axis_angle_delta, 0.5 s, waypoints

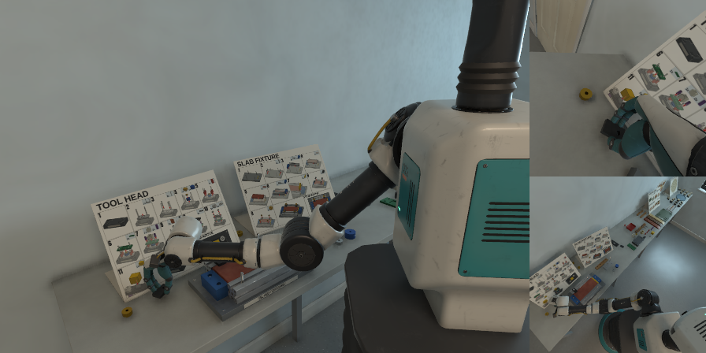R 640 -280 36, 1 0 -100, 95 -31 1, 23, tips 15 27 124, 24 65 125, 6 66 125, -10 41 58, -21 41 52. Base. Camera 215 477 664, 13 -93 -35, -99 -13 -4

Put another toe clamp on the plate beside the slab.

position: -2.0 1.9 5.9; rotation: -0.01 -0.02 1.00 18.3; gripper: 0.8; thumb: 0.2 1.4 -0.3; index: -0.1 -0.8 -0.2; middle: 0.0 -0.6 -0.2; ring: -0.1 0.1 -0.1; little: 0.0 0.1 -0.1
base: 0.0 0.0 0.0
